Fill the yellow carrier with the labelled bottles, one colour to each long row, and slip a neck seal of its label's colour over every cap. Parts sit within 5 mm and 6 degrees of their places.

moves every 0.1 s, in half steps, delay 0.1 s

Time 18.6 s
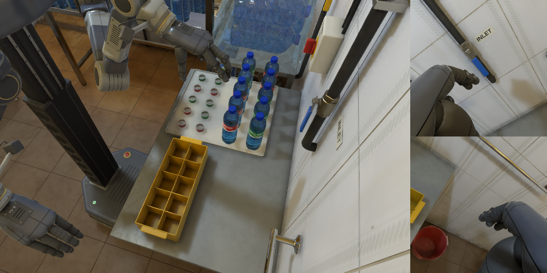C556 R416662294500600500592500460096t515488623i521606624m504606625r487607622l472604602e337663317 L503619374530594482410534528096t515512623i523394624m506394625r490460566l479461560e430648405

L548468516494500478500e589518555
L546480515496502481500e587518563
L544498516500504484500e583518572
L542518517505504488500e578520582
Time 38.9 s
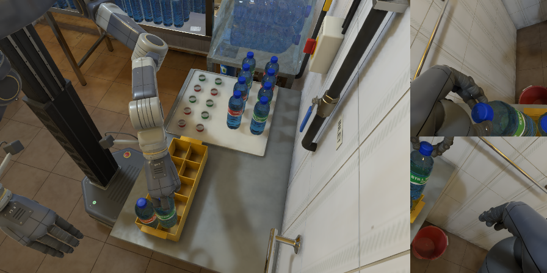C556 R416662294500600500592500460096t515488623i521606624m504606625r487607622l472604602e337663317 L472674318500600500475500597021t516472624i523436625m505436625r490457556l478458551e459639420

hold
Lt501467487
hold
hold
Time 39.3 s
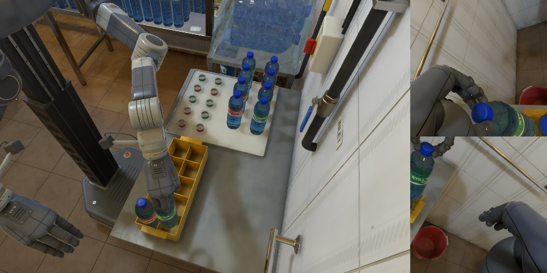C556 R416662294500600500592500460096t515488623i521606624m504606625r487607622l472604602e337663317 L472674317500600500475500597021t516472624i523436625m505436625r490457556l478458551e459639420

L497494506
hold
hold
hold
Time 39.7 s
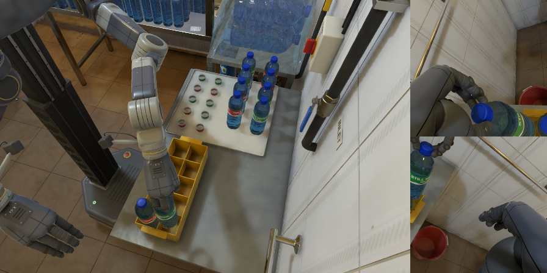C556 R416662294500600500592500460096t515488623i521606624m504606625r487607622l472604602e337663317 L472674318500600500475500597021t515472624i523437625m505436625r490457556l478458551e459639420

hold
hold
L499494505
L499496505
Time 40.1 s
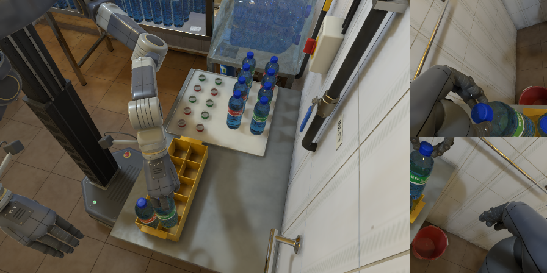C556 R416662294500600500592500460096t515488623i521606624m504606625r487607622l472604602e337663317 L472674318500600500475500597021t515472624i523437625m505436625r490457556l478458551e459639420

L499500505
L496508505
L496518505
L496530505
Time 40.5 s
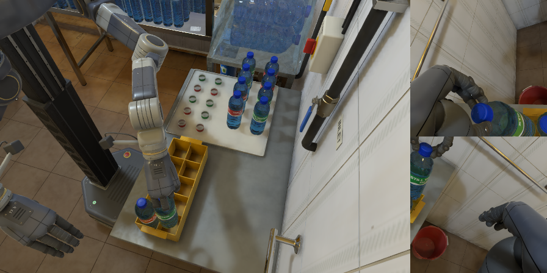C556 R416662294500600500592500460096t515488623i521606624m504606625r487607622l472604602e337663317 L472675318500600500475500597021t515472624i523437625m505436625r490457556l478458551e459640420

L498542504
L497552502
L497560502
L498556504
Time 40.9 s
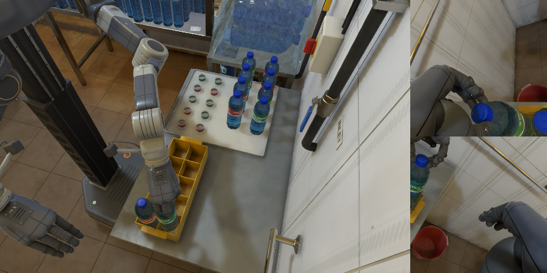C556 R416662294500600500592500460096t515488623i521606624m504606625r487607622l472604602e337663317 L472686318500600500475500597021t515472624i523437625m505436625r490457556l478458551e458645421

L499546505e495514499
L499532505
L499516505
L498508504t501481494i499510497m501509496
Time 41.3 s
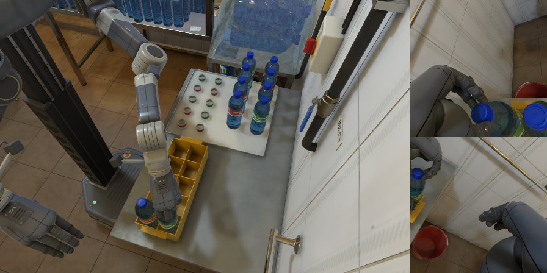C556 R416662294500600500592500460096t515488623i521606624m504606625r487607622l472604602e337663317 L472697318500600500475500597021t515472624i523437625m505436625r490457556l478458551e457649421

L498504504t500498500i500501500m500501500
Lt500501500i500499500m500499500
Lt500502500i499497500m499498500
Lt500502500i500496500m500496500
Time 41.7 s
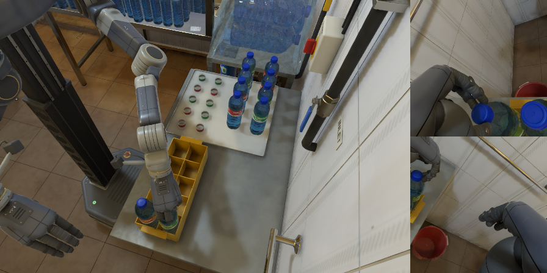C556 R416662294500600500592500460096t515488623i521606624m504606625r487607622l472604602e337663317 L472699318500600500475500597025t514475625i524436626m505434625r490457556l478458551e456650421

Lt500506500i500493500m500493500r500501502l500501501
Lt501508500i500491500m501491500l501502503
Lt501506500m501494500r500502506l501502506
Lt500502500r500501504l500500504
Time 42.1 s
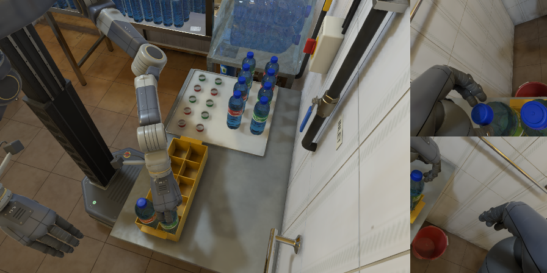C556 R416662294500600500592500460096t515488623i521606624m504606625r487607622l472604602e337663317 L472699318500600500475500597038t515480624i524428626m505427625r490458558l478459552e456650421

Ll500501503
Lr500500502l500500502
L498494504
L498480504r500500502l501500502
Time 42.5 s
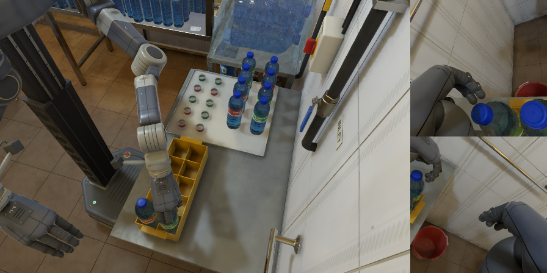C556 R416662294500600500592500460096t515488623i521606624m504606625r487607622l472604602e337663317 L472699318500600500475500597043t515482624i523424626m506424625r490459563l478460557e456650421

L500468504r500500502
L503466510r500500502
L509468523501496502500l500500501
L519474540500492500500r500500501
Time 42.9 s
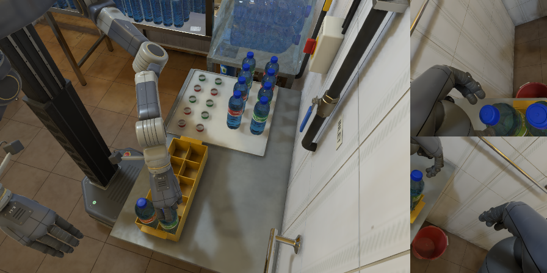C556 R416662294500600500592500460096t515488623i521606624m504606625r487607622l472604602e337663317 L472693319500600500475500597043t515482624i523424626m506424625r490459565l479461559e458648422

L531482561500488500500
L540490581500484500500e545518569
L546494591500482500500
L548496595501480502500
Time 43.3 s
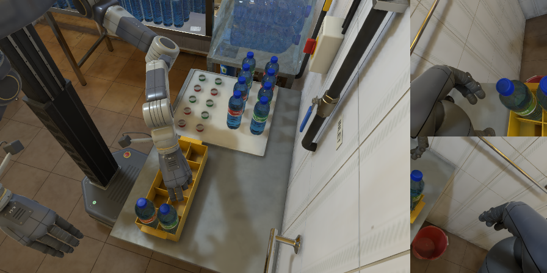C556 R416662294500600500592500460096t515488623i521606624m504606625r487607622l472604602e337663317 L480689333501600500465501594043t515482624i523424626m506424625r490459566l478461560e466651433

L547500593501480502500
L547500593500480500500e521520573
L547500593502480499500e517516573
L548500595503480501500e512516572
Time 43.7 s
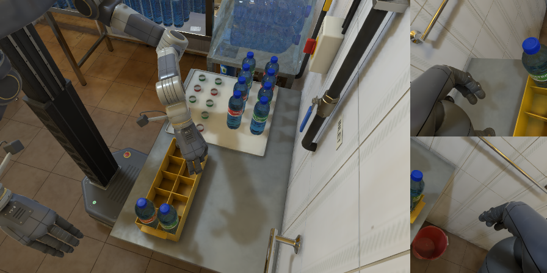C556 R416662294500600500592500460096t515488623i521606624m504606625r487607622l472604602e337663317 L491689353501600499450501587043t515482624i523424626m506424625r490459566l478461560e472657451

L548500595501482502500e506518570
L550498594500480500500e502516568
L548498595500480500500e499514565
L547500593501480502500
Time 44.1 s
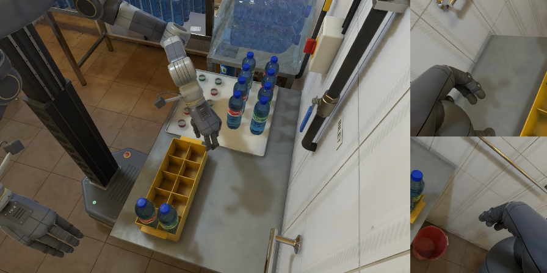C556 R416662294500600500592500460096t515488623i521606624m504606625r487607622l472604602e337663317 L502689374500600499438501578043t515482624i523424626m506424625r490459566l478461560e473661467

L548500595503480501500
L550498594502480499500
L549498592500480500500e489506557
L547500593500480500500e488504555
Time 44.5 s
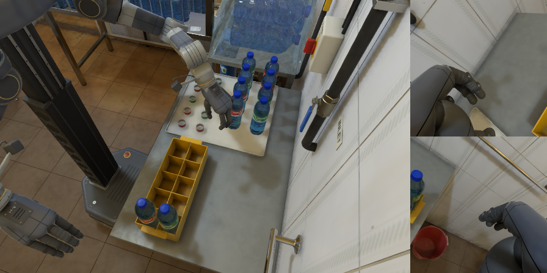C556 R416662294500600500592500460096t515488623i521606624m504606625r487607622l472604602e337663317 L513689394500600500426500568043t515482624i523424626m506424625r490459566l478461560e471665481

L548498595500482500500e485504550
L550498594500482500500e483504547
L548500590500480500500e485502541
L543502586500480500500
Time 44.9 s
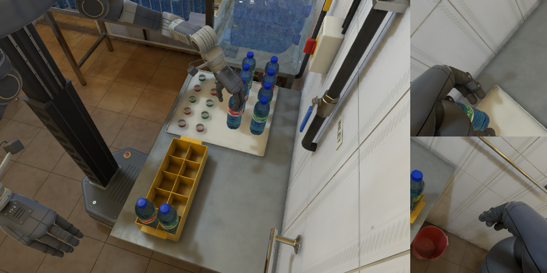C556 R416662294500600500592500460096t515488623i521606624m504606625r487607622l472604602e337663317 L524689415500600499417500556043t515482624i523424626m506424625r490459566l478461560e467666493

L539502575502484499500
L531504561502488499500
L523506547500490500500
L514510531500492500500
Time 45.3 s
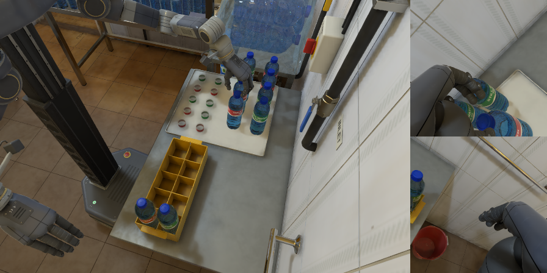C556 R416662294500600500592500460096t515488623i521606624m504606625r487607622l472604602e337663317 L532690430500600500411500546043t515482624i523424626m506424625r490459566l478461560e464667500

L508508518
L502504508
hold
hold
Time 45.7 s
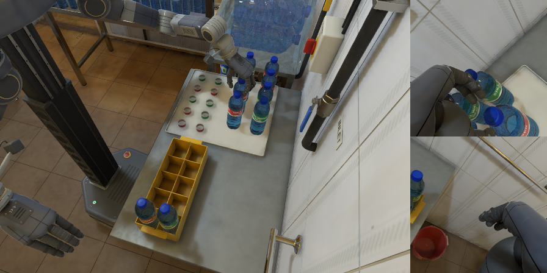C556 R416662294500600500592500460096t515488623i521606624m504606625r487607622l472604602e337663317 L533692433500600500410500544043t515482624i523424626m506424625r490459566l478461560e463668502

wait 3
L500500500
hold
hold
L498498501
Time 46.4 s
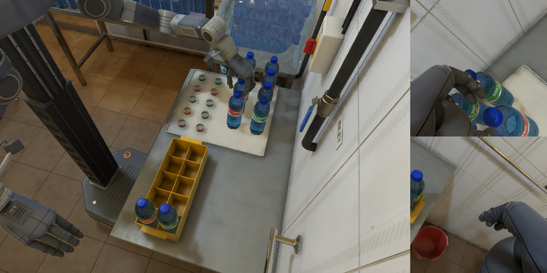C556 R416662294500600500592500460096t515488623i521606624m504606625r487607622l472604602e337663317 L533692433500600500410500544043t515482624i523424626m506424625r490459566l478461560e463668501

hold
L497500502
L497506502
L495514503
L495522503
L497526502e494506501
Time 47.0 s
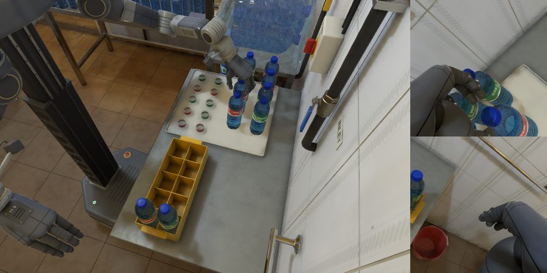C556 R416662294500600500592500460096t515488623i521606624m504606625r487607622l472604602e337663317 L533693433500600500410500544043t515482624i523424626m506424625r490459566l478461560e462669501

L498524501
L498518501t500496500i500504500m500504500
L499510503t500488500i500512500m500512500
L499504503t500488500i500513500m500512500
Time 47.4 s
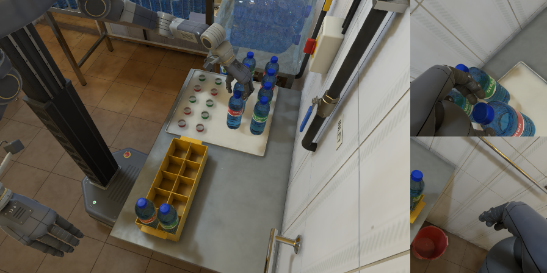C556 R416662294500600500592500460096t515488623i521606624m504606625r487607622l472604602e337663317 L533699432500600500410500544041t515482625i523425626m506425625r490459566l478461560e460671502

Li500506500
Lt501489497i499505498m500504498r500500499l501500499
Lt503472489i498513495m500512494r500500497l501500498
Lt505459479i497521491m499519489l501500497
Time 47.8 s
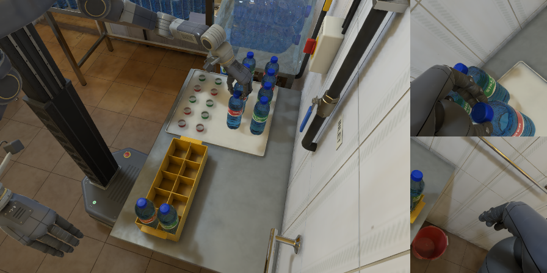C556 R416662294500600500592500460096t515488623i521606624m504606625r487607622l472604602e337663317 L533699433500600500410500544024t515473625i523434626m506434626r490459565l479461559e460671502

Lt506458478i497522491m499521489r500500497
Lt506458478i497524491m499523489r500500497l501500498
L499492503l501500498
L499486503i497523491r500500497l500500498
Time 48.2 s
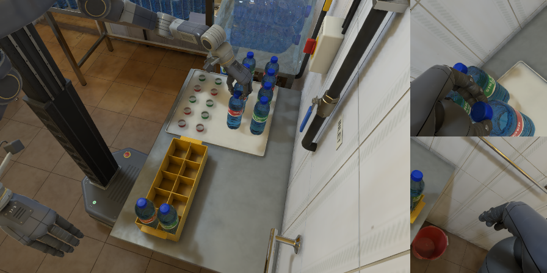C556 R416662294500600500592500460096t515488623i521606624m504606625r487607622l472604602e337663317 L533699433500600500410500544021t516471624i524435625m507434625r490460561l479461556e460671502

L498470501t504460481i496521492m498522490l500500498
L496450500t503463483i496520493m498520491r500499497l500500498
L491428496500502500500t503466484i497518493m499519491l500499498
L487418489500504500500t503468486m500517492r500499498l500499498
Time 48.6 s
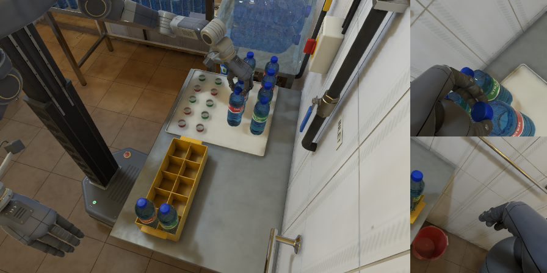C556 R416662294500600500592500460096t515488623i521606624m504606625r487607622l472604602e337663317 L533692433500600500410500544021t516471624i524435625m506434625r490459558l479460553e462669502

L476418475500506500500t502469487i497517494m499517493r500499498e532458491
L463426457500512500500t502469488i497516495m498516493l500499499e531460486
L450448441500518500500t502470488i497515495m499516493r500499499l500499499e525474476
L441472430500520500500r500499499e519488468
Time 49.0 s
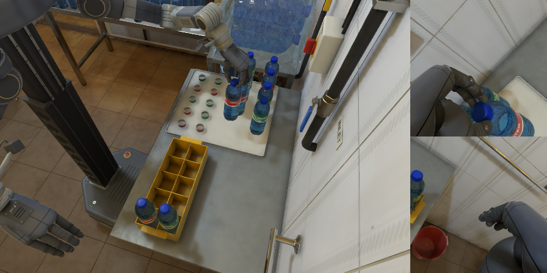C556 R416662294500600500592500460096t515488623i521606624m504606625r487607622l472604602e337663317 L527676425500600500414500550021t515471624i524436626m505434625r490458556l478459551e468661500

L437486423500520500500e517494465
L433494421500522500500t503469487i497516494e516496460
L433496421499524503500t503468487i497517494m499517493e514496457
L433496421498524501500e514494453
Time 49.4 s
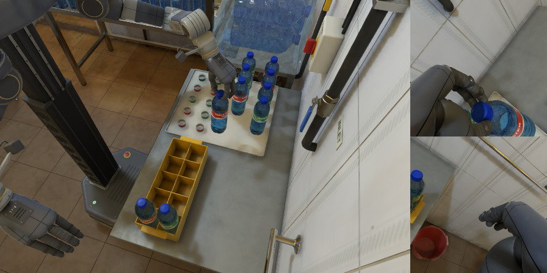C556 R416662294500600500592500460096t515488623i521606624m504606625r487607622l472604602e337663317 L513674407500600500423500564021t515471624i524436625m506434625r490457556l478458551e472659492

L432496419500522500500t503467486e514494448
L432496419500522500500e514492444
L433496421500522500500e511490443
L432496422500522500500e509490439
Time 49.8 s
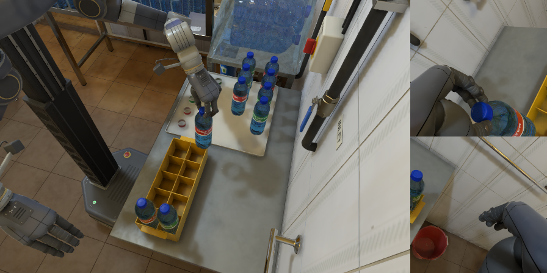C556 R416662294500600500592500460096t515488623i521606624m504606625r487607622l472604602e337663317 L499674389500600500436500577021t515471624i524436625m505435625r490457556l478458551e475658481

L432494422498524501500e505490437
L432494419498524501500e501490435
L433494421497522499500t503468487m500517492e499484431
L433496421499522498500e495486431
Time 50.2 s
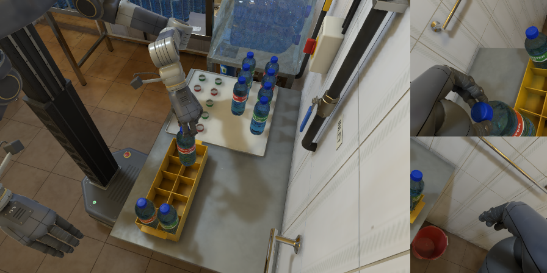C556 R416662294500600500592500460096t515488623i521606624m504606625r487607622l472604602e337663317 L484674370500600500450500587021t515471624i524436625m505435625r490457556l478458551e476655467

L433496421500522500500e491484429
L434494422498522501500e487482429
L438494429498522501500e484484436
L445494437499520498500e481486439
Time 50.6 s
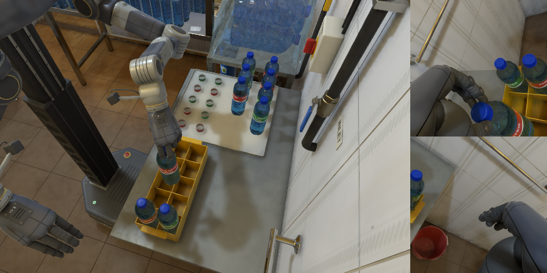C556 R416662294500600500592500460096t515488623i521606624m504606625r487607622l472604602e337663317 L470674352500600501466499594021t515471624i524436625m505435625r490457556l478458551e474652451

L455496450497514499500e483488450
L465496463498510501500e486490464
L478494478498508501500
L488494491
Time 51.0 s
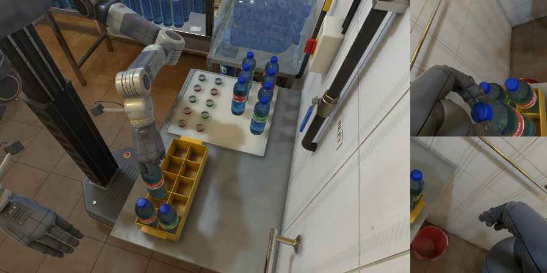C556 R416662294500600500592500460096t515488623i521606624m504606625r487607622l472604602e337663317 L461675341500600500476499597021t515471624i524436625m505435625r490457556l478458551e470649440

hold
hold
hold
hold
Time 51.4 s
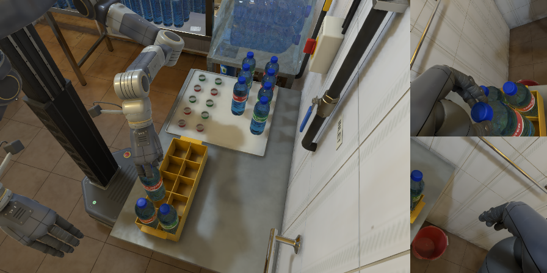C556 R416662294500600500592500460096t515488623i521606624m504606625r487607622l472604602e337663317 L460674340499600500477500597021t515471624i524436625m505435625r490457556l478458551e470649438

hold
hold
L499496505
hold
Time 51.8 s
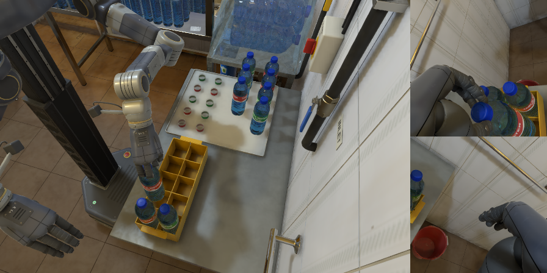C556 R416662294500600500592500460096t515488623i521606624m504606625r487607622l472604602e337663317 L460674340499600500477500597021t515471624i524436625m505435625r490457556l478458551e470649438

hold
L498494504t502468487
hold
L498498504
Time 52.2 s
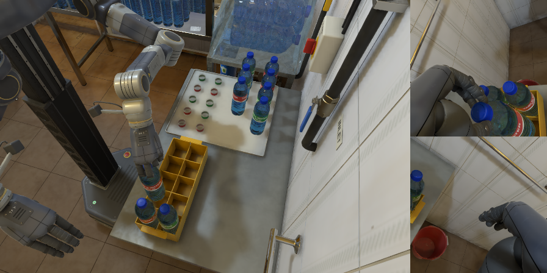C556 R416662294500600500592500460096t515488623i521606624m504606625r487607622l472604602e337663317 L460674340499600500477500597021t515471624i524436625m505435625r490457556l478458551e470649439

L498504504
L498514501
L498522501
L497536502
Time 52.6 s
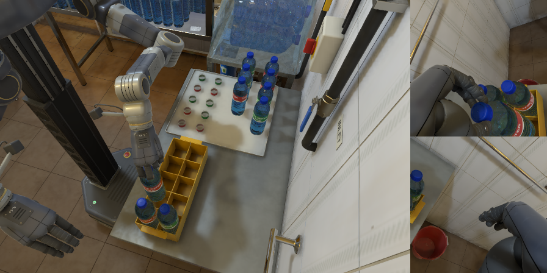C556 R416662294500600500592500460096t515488623i521606624m504606625r487607622l472604602e337663317 L460677340500600500477500597021t514472624i524436625m505435625r490457556l478458551e470650439

L497548502
L497556502
L498558504e493524508
L498552504e494518506
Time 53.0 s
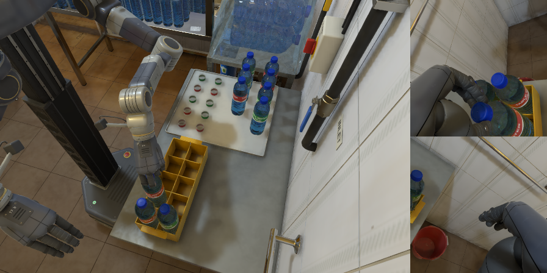C556 R416662294500600500592500460096t515488623i521606624m504606625r487607622l472604602e337663317 L459689339500600500477500597021t514472624i524436625m505435625r490457556l478458551e468656440

L499540503
L499524503
L498514504t502474490i498514495m500514494
L499506505t500490497i499505498m500505498
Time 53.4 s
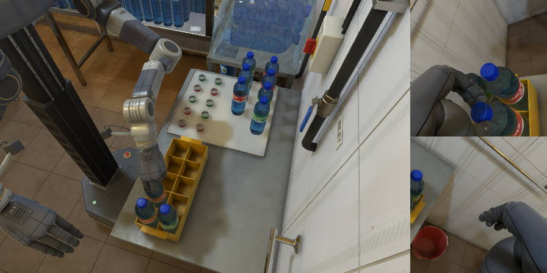C556 R416662294500600500592500460096t515488623i521606624m504606625r487607622l472604602e337663317 L460698339500600500477500597021t514472624i524436625m505435625r490457556l478458551e466660442

L500500504t500501500i500499500m500499500
L499498503t500502500i500498500m500498500
Lt500502500i500497500m500497500
Lt500503500i500496500m500496500
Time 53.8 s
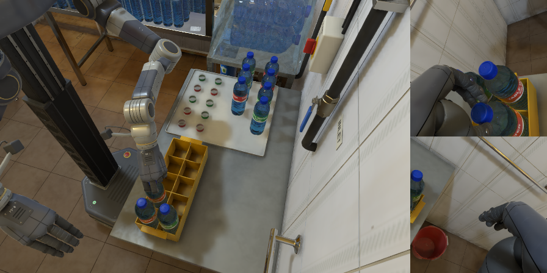C556 R416662294500600500592500460096t515488623i521606624m504606625r487607622l472604602e337663317 L460699339500600500477500597026t514475624i524434625m505433625r490457556l478458551e466661442

Lt501509500i500491500m500491500r500502503l500501501
Lt501509500m501493500r500502506l501502505
Lt501505500r500501505l500501504
Lt500501500r500500503l500501503
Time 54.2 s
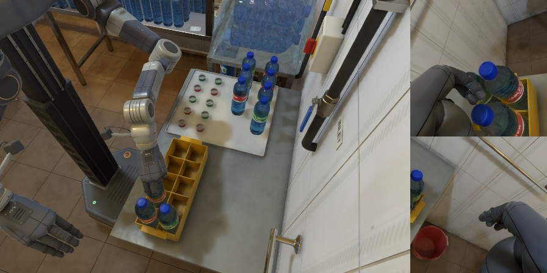C556 R416662294500600500592500460096t515488623i521606624m504606625r487607622l472604602e337663317 L460699339500600500477500597043t515483624i524425625m506424625r490459560l478460554e466661442

Lt500499500r500500502l500500502
L498498504r500500502
L498488504t500499500r500500502l501500502
L500474504r500500502
L501466506r500500502l500500502
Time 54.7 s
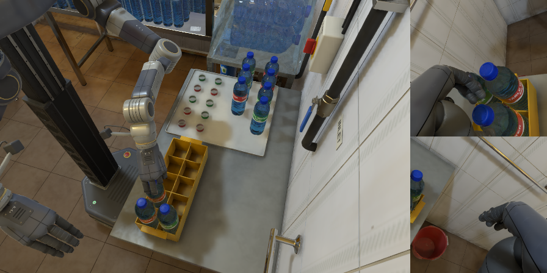C556 R416662294500600500592500460096t515488623i521606624m504606625r487607622l472604602e337663317 L460697339500600500477500597043t515483624i524425625m506424625r490459563l479460557e466660442

L506466510500498500500r500500502l500500502
L522470522500494500500
L541478539500490500500
L557486555500486500500e521498544
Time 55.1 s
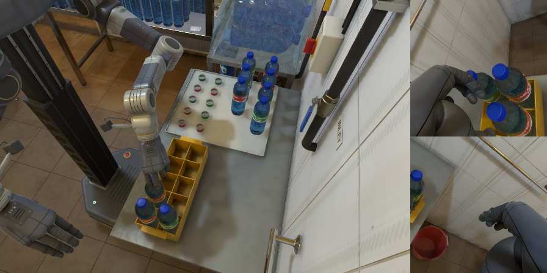C556 R416662294500600500592500460096t515488623i521606624m504606625r487607622l472604602e337663317 L463691342500600500474500597043t515482624i524425625m506424625r490459566l479461559e468658443

L570492566500482500500e520502555
L577496569502480499500e517506557
L578498571502480499500e511508556
L575498570500480500500e507510556
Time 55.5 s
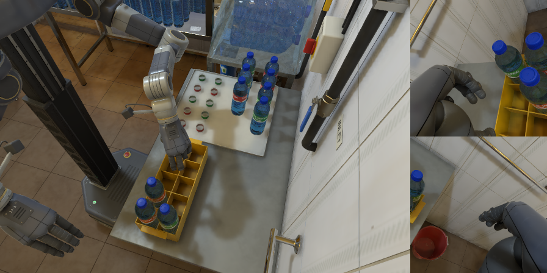C556 R416662294500600500592500460096t515488623i521606624m504606625r487607622l472604602e337663317 L479689356500600500461500592043t515482624i524425625m506424625r490459566l479461559e472659455

L575498570500480500500e506506554
L578500571500480500500e504504551
L578500571500480500500e502504547
L578500571500480500500e502502543
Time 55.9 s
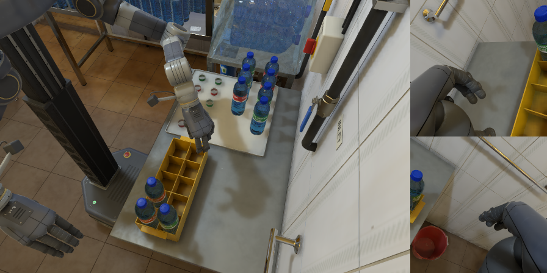C556 R416662294500600500592500460096t515488623i521606624m504606625r487607622l472604602e337663317 L497689372500600500447500585043t515482624i524425625m506424625r490459566l479461559e473661468

L578498571500478500500e501500541
L578498571502478499500e500498537
L578498571502480499500e500496532
L578498571500480500500e499494531
